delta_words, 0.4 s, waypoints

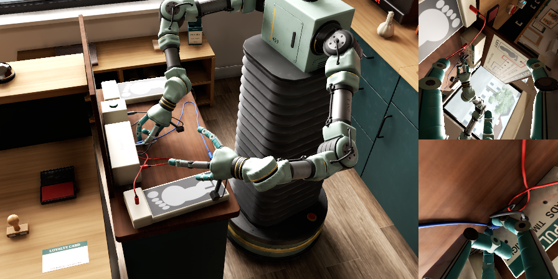R -206 1113 1175, -51 77 -39, -64 -64 -43, 26, tips 0 28 103, 14 9 146, -16 10 146. L -24 891 879, -81 28 52, -59 -42 -69, 142, tips 0 82 147, 71 -41 147, -71 -41 147. Base. Camera 1122, 2 68 73, 100 -3 0

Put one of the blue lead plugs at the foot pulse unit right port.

R right 0 tipaway 0 close 23t500500500i482490488m517490488 L right 0 B500500500
